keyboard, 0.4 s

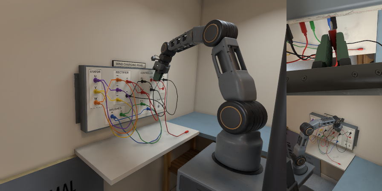R 88 36 996, -30 91 29, 68 -1 73, 12. Base. Camera 378, 0 15 99, 100 -3 0

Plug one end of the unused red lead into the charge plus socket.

> a11 w10 x11
